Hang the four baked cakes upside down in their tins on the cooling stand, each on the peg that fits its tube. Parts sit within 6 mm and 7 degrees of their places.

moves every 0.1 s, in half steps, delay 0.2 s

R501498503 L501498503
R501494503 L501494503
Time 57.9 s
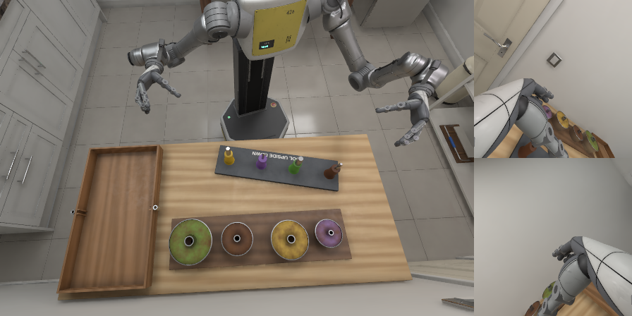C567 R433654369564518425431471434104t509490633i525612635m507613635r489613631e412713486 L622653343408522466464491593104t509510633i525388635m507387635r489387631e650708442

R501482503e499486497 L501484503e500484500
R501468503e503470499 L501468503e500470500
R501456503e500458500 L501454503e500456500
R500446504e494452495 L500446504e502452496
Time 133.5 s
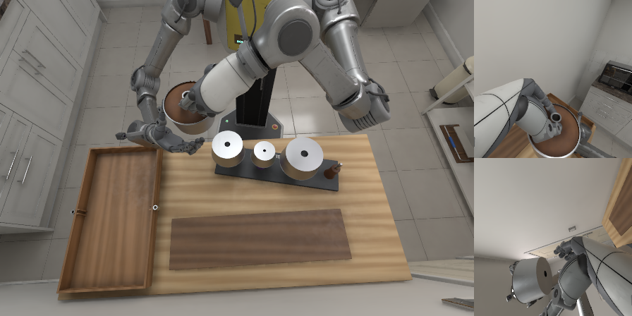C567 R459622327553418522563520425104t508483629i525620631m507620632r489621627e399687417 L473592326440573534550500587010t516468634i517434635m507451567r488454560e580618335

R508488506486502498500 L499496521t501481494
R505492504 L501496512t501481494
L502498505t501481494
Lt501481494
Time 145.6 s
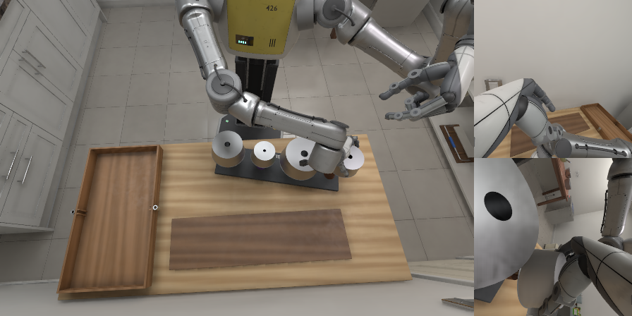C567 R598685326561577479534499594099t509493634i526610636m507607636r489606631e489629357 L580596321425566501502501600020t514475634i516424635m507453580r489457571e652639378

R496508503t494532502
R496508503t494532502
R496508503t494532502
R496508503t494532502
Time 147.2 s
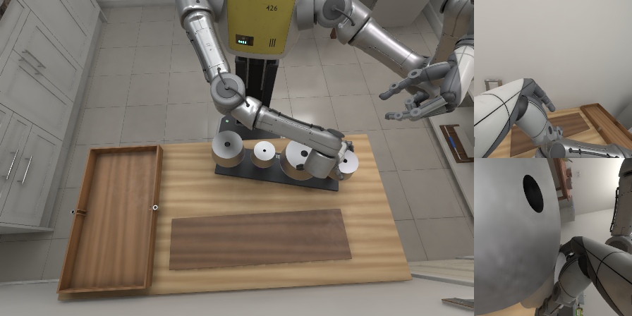C567 R597695326561577479534498594099t509493634i526610636m507607636r489606631e491634359 L580596321425566501502501600020t514475634i516424635m507453580r489457571e652639378

R498498504500500500500t494532502
Rt494532503m501487500
Rt494532502
Rt494532502
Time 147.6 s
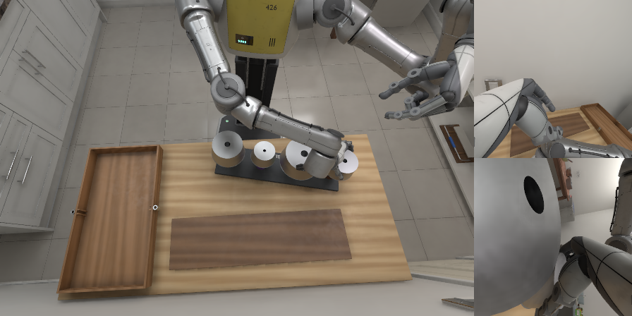C567 R597695326561577480534498594099t509493634i526609636m507606636r489606631e491635359 L580596321425566501502501600020t514475634i516424635m507453580r489457571e652639378

Rt494532502
Rt494532502
Rt495524503i498484503m500490500
R496498503t498508501i499495501m500497500
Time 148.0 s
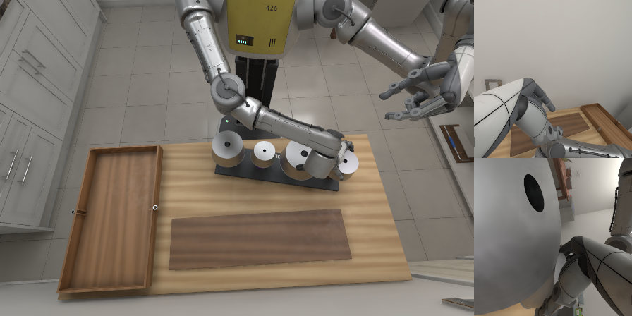C567 R597695326561576480534498594099t509492633i526609636m507606636r489606631e491635359 L580596321425566501502501600020t514475634i516424635m507453580r489457571e652639378

R496496505t500499500i500501500m500501500
R496488505r500501500
R492478507m500501500r500502500
R482456509t500501500i500499500m500501500e480460486
R475436515t500498499i500503499m500503500r500504500e468442480
R467422517t499494497i500510496m500508498r500509499e454448480
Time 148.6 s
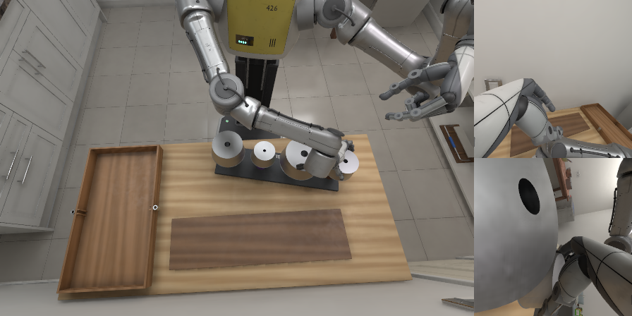C567 R597693326561577479534498594103t509490633i526611635m507608636r489606631e489634359 L580596321425566501502500600020t514475634i516424635m507453580r489457571e652639378

R465418523t499490496i500510495m500510496r500512496
R464422525t499494497i499507496m500508496
R466432524i499504497
R476454517i500504497
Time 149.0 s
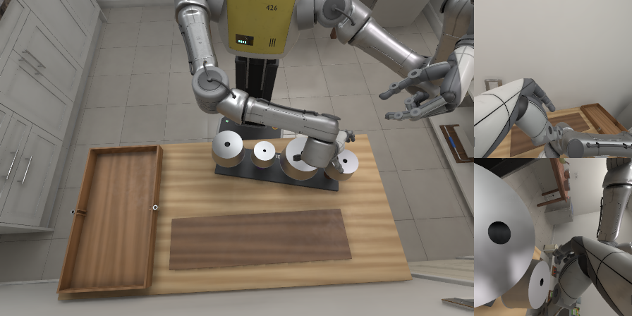C567 R591678329561576479534499594104t508486631i526615634m507615634r489615630e478622354 L580596321425566501502501600020t514475634i516424635m507453580r489457571e652639378

R488474512i500504497m499501499
R495490506i500504497
Ri500504497
Ri500504497
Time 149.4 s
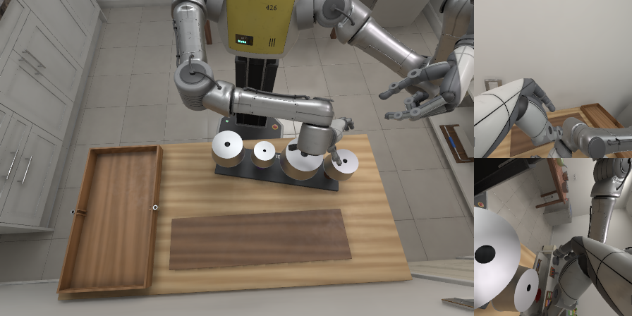C567 R586668332561576479534498594104t508483629i525615634m507619632r489620627e470616352 L580596321425566501502501600020t514475634i516424635m507453580r489457571e652639378

Ri501504497
Ri501504497
Ri501504497
Ri500504497
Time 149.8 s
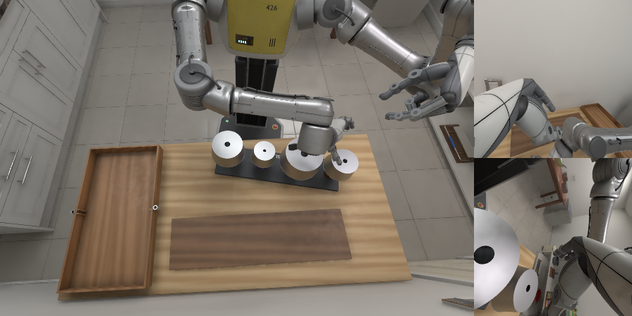C567 R586668332561577479534498594104t508483629i524615634m506620631r489620627e470616352 L580596321425566501502500600020t514475634i516424635m507453580r489457571e652639378

Ri500504497
Ri500504497
Ri500504497
Ri500504497
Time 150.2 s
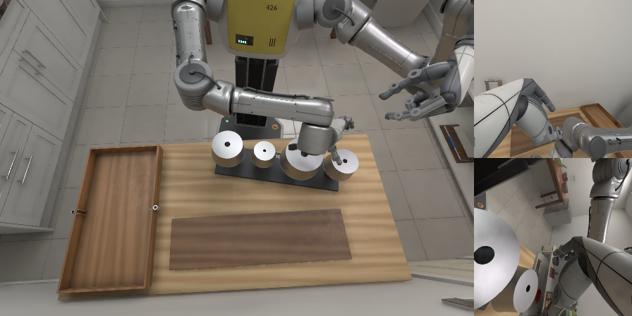C567 R586668332561577480534498594104t508483629i524615634m506620631r489620627e470616352 L580596321425566501502501600020t514475634i516424635m507453580r489457571e652639378

Ri500504497
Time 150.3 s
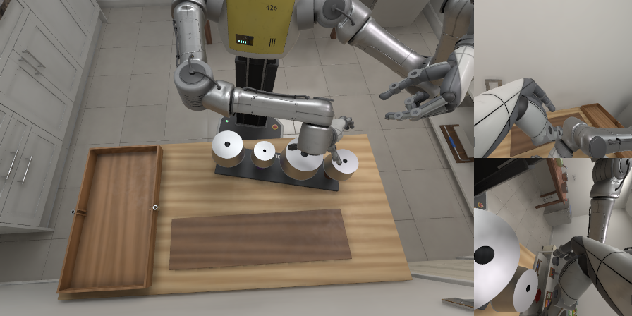C567 R586668332561577480534498594104t508483629i524615634m506620631r489620627e470616352 L580596321425566501502501600020t514475634i516424635m507453580r489457571e652639378

Ri501504497
Ri501504497
Ri501504497
Ri500504497
Ri500504497
Ri500504497
Ri500504497
Ri500504497
Ri500504497
Ri501505497
Ri501505497
Ri501505497
Ri500504497
Ri500504497
Ri500504497
Ri500504497
Ri500504497
Ri500504497
Ri501504497
Ri501504497
Ri501504497
Ri500504497
done
